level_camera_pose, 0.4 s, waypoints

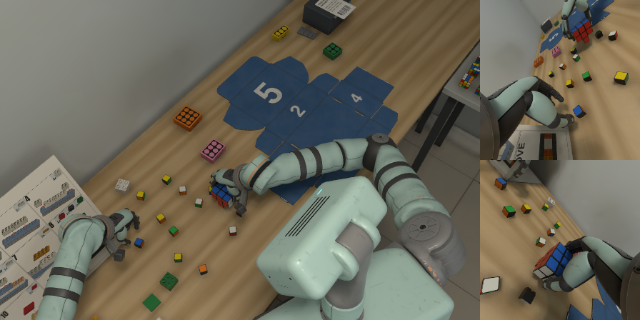R -44 1127 617, 0 100 0, -79 0 62, 50, tips 13 8 105, 19 71 105, 4 71 105. L -276 1125 503, 10 99 -4, -35 0 -94, 19, tips 13 -18 105, 13 -61 106, 6 -37 62. Base. Camera 1185, -1 84 54, 100 1 0
R489782404500600500421500562050t500500500i500500500m500500500 L431781376510599496465500406019t500500500i500500500m500500500 B500500500

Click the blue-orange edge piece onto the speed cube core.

R490783404498600499421499561035t504544485i499476495m500478494 L432783376510599496465500406018
